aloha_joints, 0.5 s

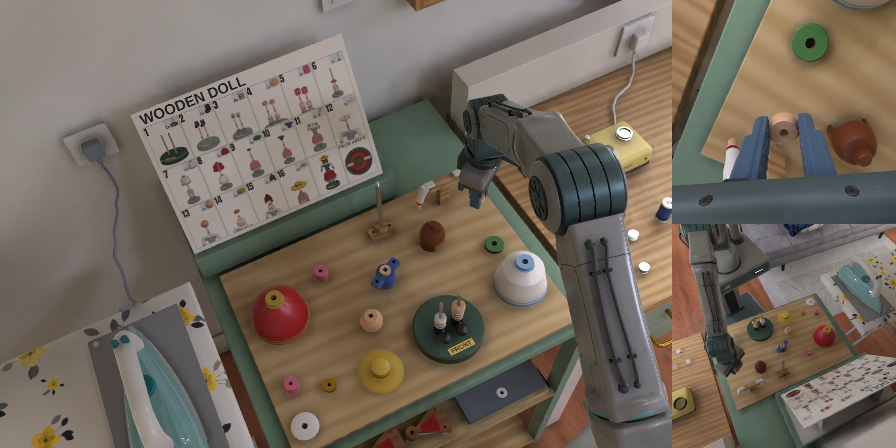R joints 25 47 -2 81 2 52 -49, 601 -264 107, 0 0 -100, -37 93 0, 23. Torso joints 492. Camera 71 355 1201, 50 -28 -82, -60 -79 -10
[0.431, 0.815, -0.036, 1.418, 0.035, 0.908, -0.853, 0.21, 0.492]

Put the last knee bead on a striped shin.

[0.316, 0.532, -0.015, 1.750, 0.005, 0.871, -0.904, 0.16, 0.492]
